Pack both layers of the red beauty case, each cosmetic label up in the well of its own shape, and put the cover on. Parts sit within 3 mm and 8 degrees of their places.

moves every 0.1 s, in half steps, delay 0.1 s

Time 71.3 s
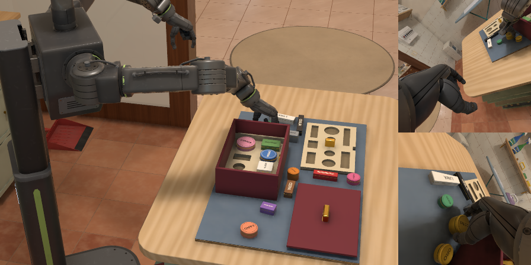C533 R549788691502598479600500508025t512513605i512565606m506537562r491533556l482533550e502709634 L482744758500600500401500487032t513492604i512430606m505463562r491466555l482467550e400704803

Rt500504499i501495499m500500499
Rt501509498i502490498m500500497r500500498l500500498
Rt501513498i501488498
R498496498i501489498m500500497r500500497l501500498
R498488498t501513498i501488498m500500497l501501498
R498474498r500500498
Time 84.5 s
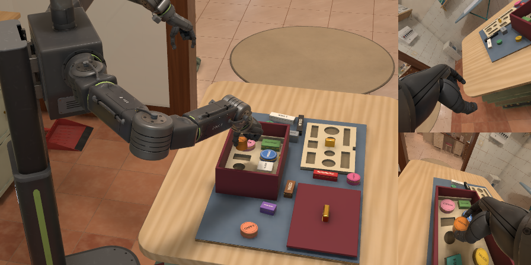C533 R525769645480596521575502566019t513517604i513559605m506538552r491535547l482535543e469709565 L482744758500600500401500487032t513492604i512430606m505463562r491466555l482467550e400703803

R494568501
R496552499
R496534499
R498518500
hold
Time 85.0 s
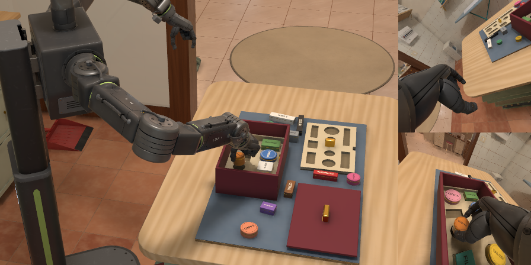C533 R525780645479596521575502566019t513517604i513559605m506538552r491535547l482535543e471712567 L482744758500600500401500487032t513492604i512430606m505463562r491466555l482467550e400703803

hold
hold
R498502500498500498500
R498506500
R498510500
R498512500
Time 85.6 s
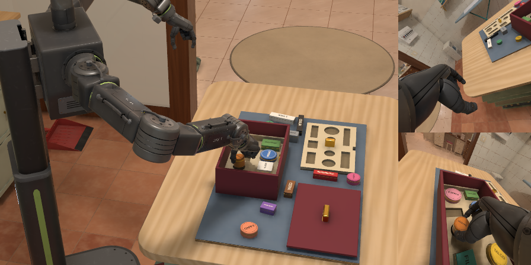C533 R525781645480596520575502566019t513517604i513559605m506538552r491535547l482535543e472712567 L482744758500600500401500487032t513492604i512430606m505463562r491466555l482467550e400703803

R496508501
R495504503
R496502501505500505500
R498502498511500508500e502498500
R501502494517500509500
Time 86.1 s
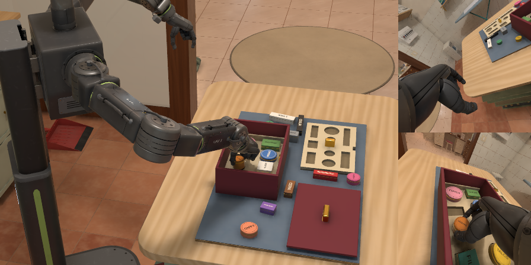C533 R525783645479595522575502566019t513517604i513559605m506538552r491535547l482535543e472712567 L482744758500600500401500487032t513492604i512430606m505463562r491466555l482467550e400703803

R503502493517500509500
R503508494
R500510498
hold
hold
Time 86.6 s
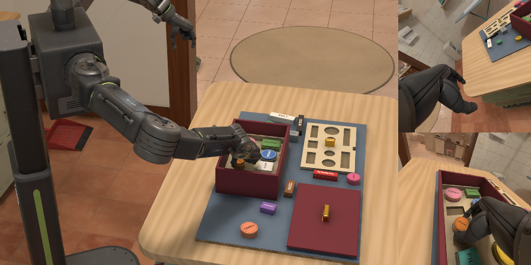C533 R525784644474592529575500566019t513517604i513559605m506538552r491535547l482535543e472713568 L482744758500600500401500487032t513492604i512430606m505463562r491466555l482467550e400703803

hold
hold
Rt500506499i501494499
Rt499500500i500499500
Rt500499500i500501500
Rt500499500i500502500
